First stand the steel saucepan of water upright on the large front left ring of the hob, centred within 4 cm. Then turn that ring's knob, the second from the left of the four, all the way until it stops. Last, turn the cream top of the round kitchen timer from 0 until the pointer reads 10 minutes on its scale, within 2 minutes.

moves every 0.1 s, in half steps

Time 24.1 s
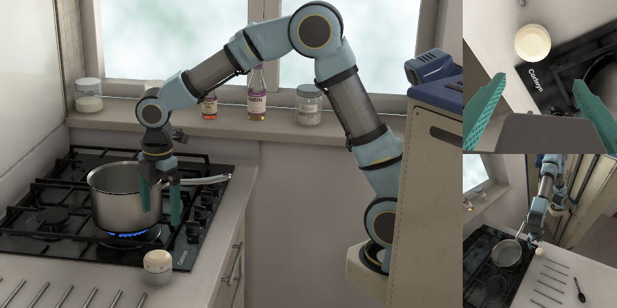C524 R463682570501600500427501568080e542573563

R489564468501516502500
R492546477
R497528486
R500512494
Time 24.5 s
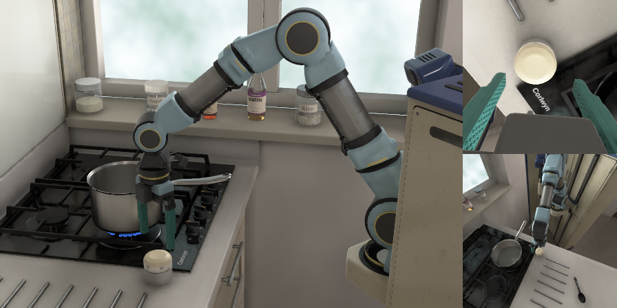C524 R462692566500600500430500571080e536576563

hold
hold
hold
R501512496
R502526493
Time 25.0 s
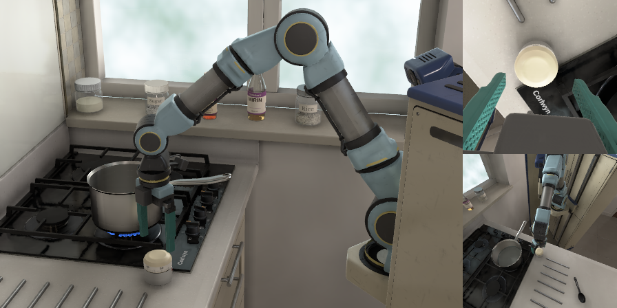C524 R462694565500600500430500571080e536576563

R504538492
R504544492
R502538495
R501524497
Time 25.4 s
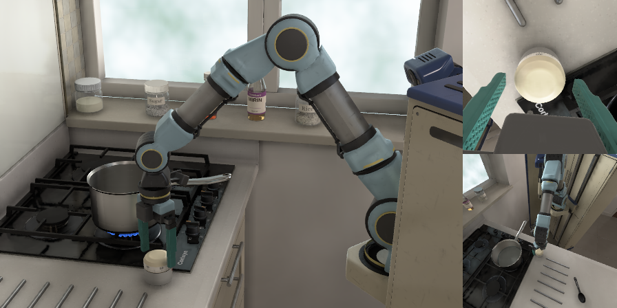C524 R462702564500600500430500571080e531579563

R502512499
hold
hold
R501498502500500500460
R500498500500500500460
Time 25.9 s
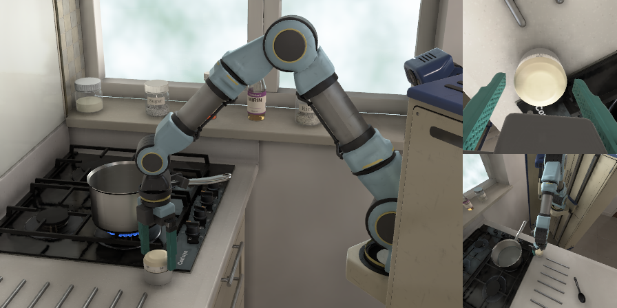C524 R462703564500600500430500571079e531580563

R500498500500500500460
R502498499500500500460
R503498501500500500460
R502498499500500500490
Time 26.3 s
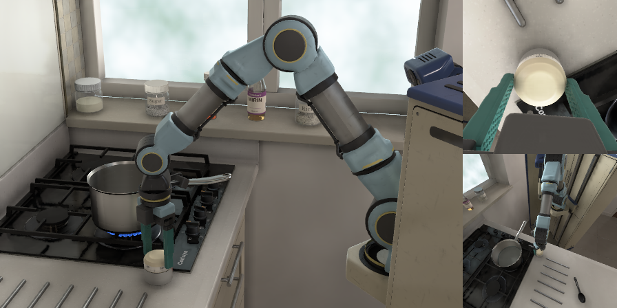C524 R462703564500600500430500571061e531580563

R500498500500500500490
R500498500500500500490
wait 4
R502502499
R502508499
R502514499500506500500
R502518499500516500500
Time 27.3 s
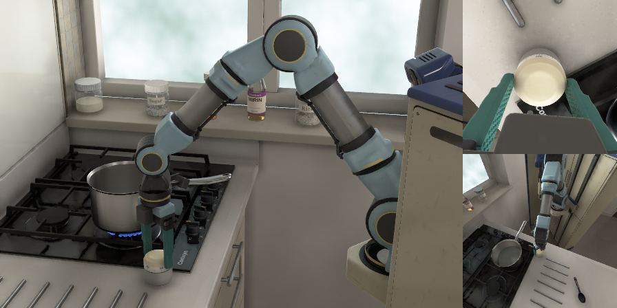C524 R462703564500600500432500573061e530580563

R502520499498536501500
R502520499498558501500
R502520499499572498500
R502522499499578498500
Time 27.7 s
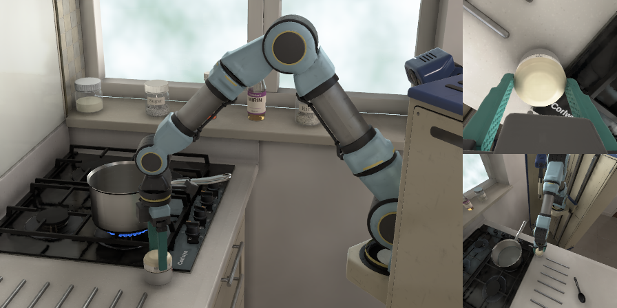C524 R462703564500600500470500595061e530579560

R500522500499580498500
R500522500500580500500
R500522500500566500500
R500522500500546500500
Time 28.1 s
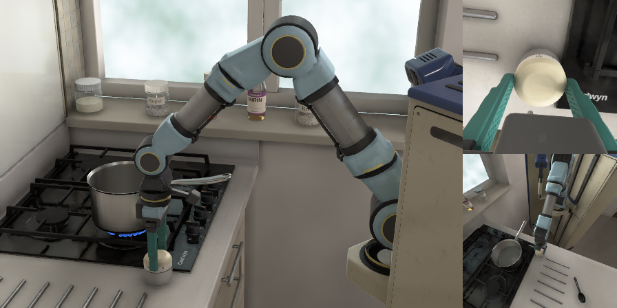C524 R462703564500600500521500598061e529579555

R501522502500528500500
hold
hold
R501514502
R501506502499502498519
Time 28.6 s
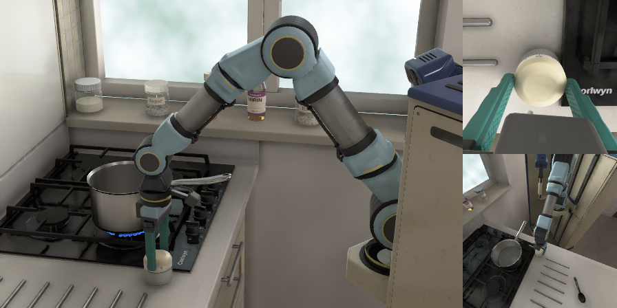C524 R462703564499600500529500596061e529579554

R501502502
R501498502500500500500
R502482499
R502466499
